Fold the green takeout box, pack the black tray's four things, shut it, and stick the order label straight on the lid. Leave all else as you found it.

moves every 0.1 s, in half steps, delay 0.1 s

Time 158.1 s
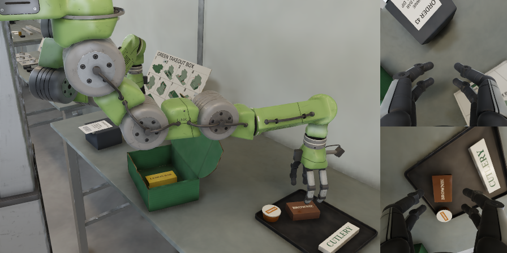C525 R581662477499600500514500401075t519454647i518546647m482546647r482454647e509590452 L442649606499600500510500600039t518528646i518472647m482472646r482528647e414607537

R500560500
R499544498
R499530498
R499516498
R496510498
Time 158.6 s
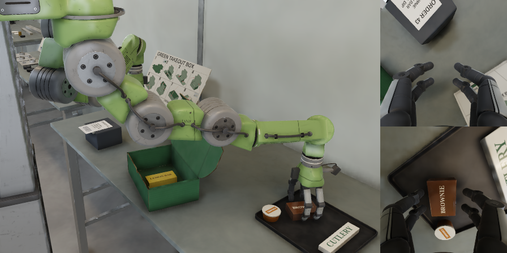C525 R582675477500600500514500401075t519454647i518546647m482546647r482454647e510595452 L442649606499600500509500600039t518528646i518472647m482472646r482528647e414607537

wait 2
R499498498
hold
Rt500502500i500497500m500498500r500503500
Rt500505500i500495500m500496500r500505500
hold
Rt500505500i500495500m500495500r500505500
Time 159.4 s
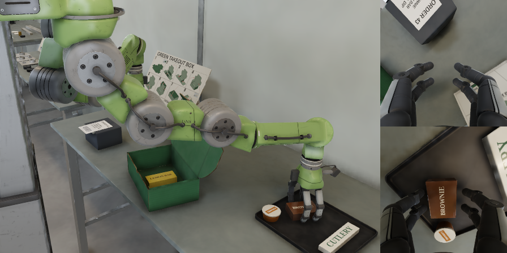C525 R581676477500600500514500401071t519456647i518544647m482544647r482456647e510595452 L442649606499600500510500600039t518528646i518472647m482472646r482528647e414607537

Rt500505500i500495500m500495500r500505500
Rt500505500i500495500m500495500r500505500
Rt500505500i500495500m500495500r500505500
Rt500505500i500495500m500495500r500505500
Rt500505500i500495500m500495500r500505500
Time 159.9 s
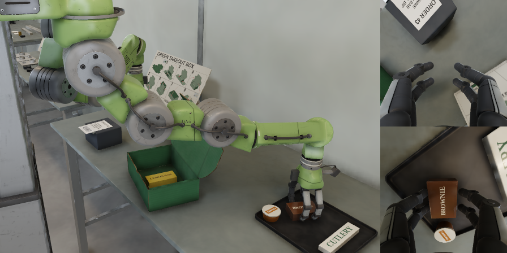C525 R581676477500600500514500401057t519464647i518537647m482538647r482463647e510595452 L442649606499600500509500600039t518528646i518472647m482472646r482528647e414607537

Rt500501500i500499500m500495500r500505500
Rt500502499i500498499m500498499r500502499
Rt500506499i500492499m500492499r500507499
Rt500509498i500488498m500489498r500511498
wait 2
R494452499
R489408498500504500500
R465394495500512500500
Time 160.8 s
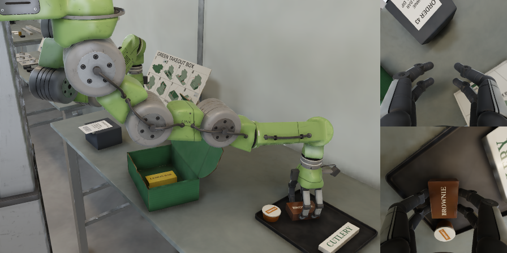C525 R581673477500600500514500401051t519467646i518534646m482534647r482467647e509595452 L442649606499600500509500600039t518528646i518472647m482472646r482528647e414607537

R434410493500520500500
R414426490500528500500
R406438485500532503500
R404450482500534503500
R405462479500534503500
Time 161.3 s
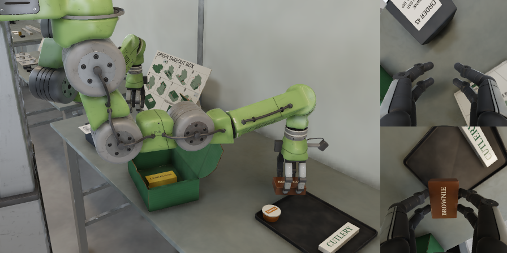C525 R565651475501600500495501400051t519467646i518534646m482534647r482467647e492596447 L442649606499600500509500600039t518528646i518472647m482472646r482528647e414607537

R409474476500532503500
R413480474500532503500e431516475
R414486475500534503500e435526477 Le501500502
R413488481500534503500
R407490490500532503500
